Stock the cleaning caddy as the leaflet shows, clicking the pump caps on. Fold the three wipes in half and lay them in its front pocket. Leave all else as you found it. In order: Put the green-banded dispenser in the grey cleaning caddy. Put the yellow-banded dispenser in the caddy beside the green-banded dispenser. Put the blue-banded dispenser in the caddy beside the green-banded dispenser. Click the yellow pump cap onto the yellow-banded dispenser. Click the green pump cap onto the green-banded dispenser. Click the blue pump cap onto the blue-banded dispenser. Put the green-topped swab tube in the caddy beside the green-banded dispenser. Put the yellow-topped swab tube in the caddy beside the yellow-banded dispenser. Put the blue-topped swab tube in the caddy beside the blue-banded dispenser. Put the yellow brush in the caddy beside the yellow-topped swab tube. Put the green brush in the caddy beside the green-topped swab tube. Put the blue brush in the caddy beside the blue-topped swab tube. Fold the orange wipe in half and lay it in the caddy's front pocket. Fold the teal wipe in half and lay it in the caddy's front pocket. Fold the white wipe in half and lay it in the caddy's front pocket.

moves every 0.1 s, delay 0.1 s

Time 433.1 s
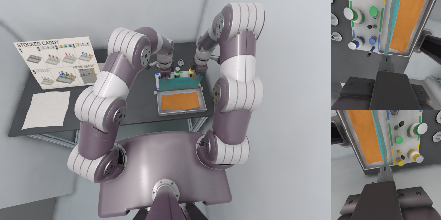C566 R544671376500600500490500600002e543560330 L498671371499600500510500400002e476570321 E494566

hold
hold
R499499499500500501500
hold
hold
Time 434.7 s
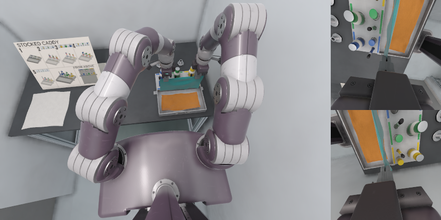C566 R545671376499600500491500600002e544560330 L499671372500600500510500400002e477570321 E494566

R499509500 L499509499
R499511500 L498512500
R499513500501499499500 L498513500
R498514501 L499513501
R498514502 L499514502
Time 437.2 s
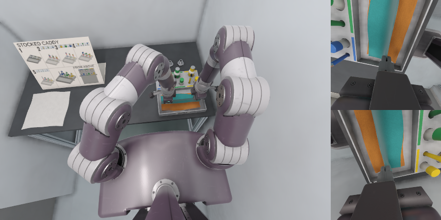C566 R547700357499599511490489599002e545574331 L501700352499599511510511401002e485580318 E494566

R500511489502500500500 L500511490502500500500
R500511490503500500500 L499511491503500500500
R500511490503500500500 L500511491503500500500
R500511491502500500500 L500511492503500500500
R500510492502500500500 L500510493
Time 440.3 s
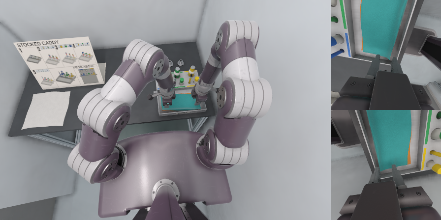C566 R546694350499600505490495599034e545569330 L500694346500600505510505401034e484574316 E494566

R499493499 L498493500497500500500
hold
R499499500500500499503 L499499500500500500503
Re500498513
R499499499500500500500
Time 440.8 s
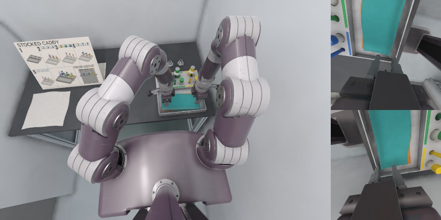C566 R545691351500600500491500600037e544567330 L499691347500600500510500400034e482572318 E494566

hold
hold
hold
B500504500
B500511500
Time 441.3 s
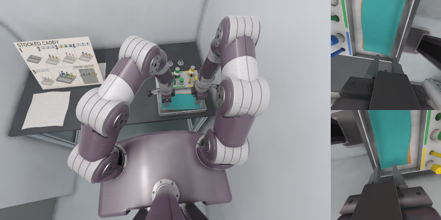C566 R545691351500600500491500600037e544567330 L499691347500600500510500400037e483572318 E494566

B500520500
B500528500
B500535500
B500541501
B500548501
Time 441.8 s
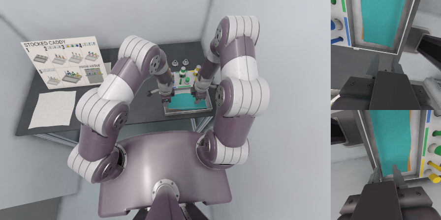C566 R544691351500600500490500600037e543567330 L498691347500600500510500400037e482572318 E494566

B500554500
B500559500
B499562501
B499566501
B500569500
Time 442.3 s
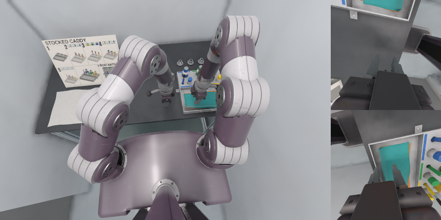C566 R545691351500600500491500600037e540567330 L499691347500600500510500400037e478572317 E494566

B500570500
B500570501
B500569501
B500568500
B500566500
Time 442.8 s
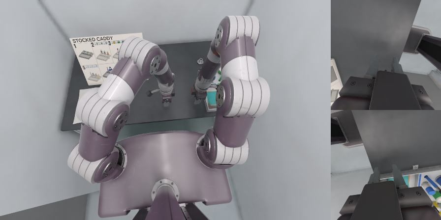C566 R545691351500600500491500600037e544567330 L499691347500600500510500400037e483572317 E494566

B500563501
B500559501
B500554500
B499548500
B499541500
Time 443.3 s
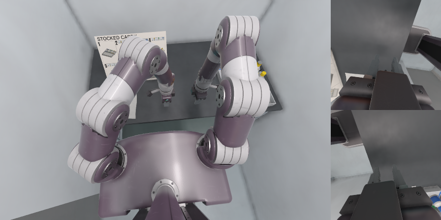C566 R546691351500600500491500600037e545567330 L500691347500600500510500400037e483572318 E494566

B500534500
B500527501
B500520501
B500512500
hold
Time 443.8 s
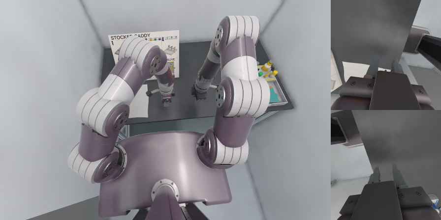C566 R546691351500600500491500600037e545567330 L500691347500600500510500400037e483572318 E494566

hold
R497500500 L498500500 B500500500
R491500501 L491500501
R483500501 L483500501
R478500502 L479500502
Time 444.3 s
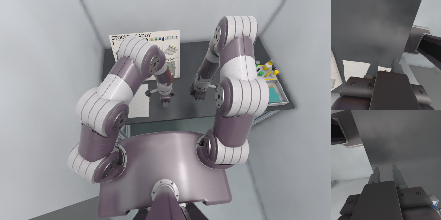C566 R543692351500600500491500600037e542567331 L497692347500600500510500400037e481572318 E494566

R474500503 L475501503
R470501503500500500503 L471501504500500500504
R464502504 L466502505
R460502505 L461502505
R457502505 L458502506
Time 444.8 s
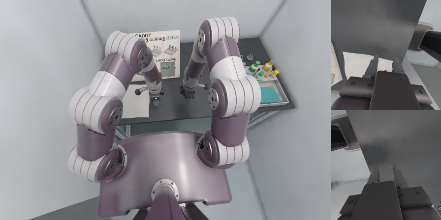C566 R528693353500600500491500600040e531569331 L483693350500600500510500400041e472572322 E494566

R456502505500500501504 L458502506500500501503
R456501506 L458502506
R456501506 L458502506
R456502506 L458502506
R456502506500500500504 L458502507501500501504
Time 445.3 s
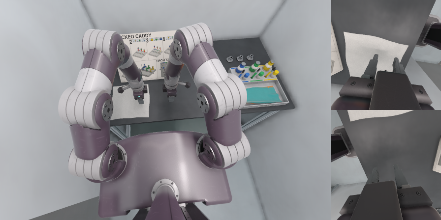C566 R505694357500600500491500600044e516573330 L460694353500600500510500400044e457573325 E494566

R456502505 L458502507
R456503506 L459503506
R457504506 L460504506500501501500
R461506505 L463506506
R468510504 L469511504
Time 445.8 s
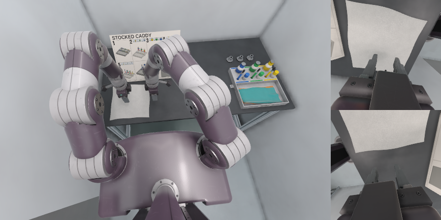C566 R481696361501600500491500600048e502581328 L438696357500600500509500400048e442575327 E494566

R474514504 L476514503500500501503
R481516503 L482515503
R485515502 L486513502
R490511501 L490510501
R493507500 L494507500
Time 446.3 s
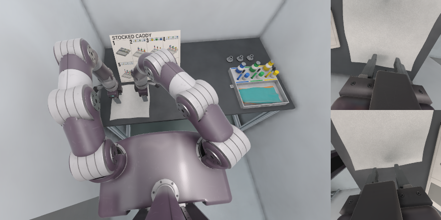C566 R467704363501600500491500600048e495593327 L425704359500600500509500400051e433583329 E494566

R497503500 L497503499
hold
R501499499
hold
hold
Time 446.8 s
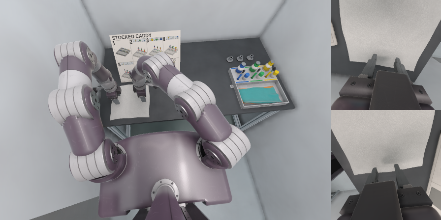C566 R465706364500600500491500600048e494596328 L423706359500600500509500400051e431585330 E494566

hold
R502499500 L501499500
R503499500 L502499500
hold
L502498499
hold
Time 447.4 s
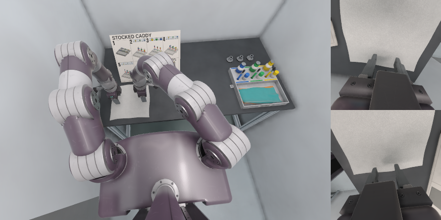C566 R466706364500600500491500600048e494596328 L423706360499600500509500400051e431586330 E494566

hold
R501502499 L500502499
R501505499 L500505499
R500508499 L499508499500499499500
R500511499 L498511499
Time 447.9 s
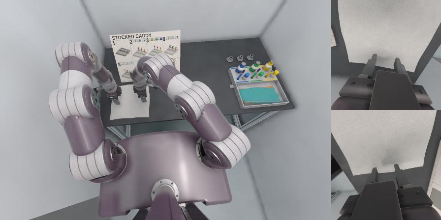C566 R465708364500600500491500600048e494597328 L423708359500600500509500400051e431587330 E494566

R500512499 L498512499
R500511499 L498511499
R501509499 L499509499
R501506499 L500506499
R501502499
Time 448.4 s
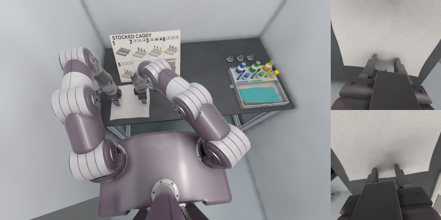C566 R465714364500600500491500600048e493603328 L421714359501600500509499400051e430592331 E494566

R501500499 L501500499501500500500
R501499499500500501500 L501499499
R501499499
hold
hold
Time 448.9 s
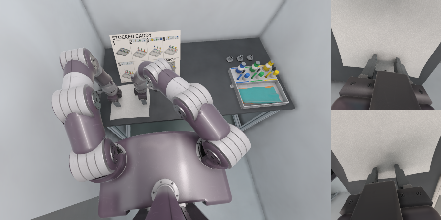C566 R465715364500600500491500600048e493603328 L421715359501600500509500400051e429593331 E494566

R501500499 L501500499
R501501499 L501501499
R501502499 L501501500
R501502499 L500502500500500500497
R501503499500500500503
L501502499
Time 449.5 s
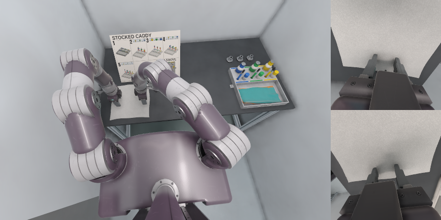C566 R465715364500600500491500600048e493604329 L421715360501600500509500400049e429594332 E494566

hold
R501502500500500500494 L501502499500500500496
hold
R501502499499500500497
hold
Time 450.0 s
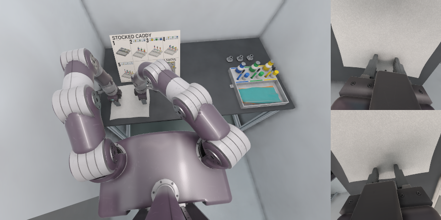C566 R465715364500600501491499600042e493604329 L421715360500600500509500400045e429594332 E494566

R501501499500500500496 L501502499500500500493
hold
R501502498499500500494 L501501499500500500493
hold
R501502498500500500493 L501502499500500500494
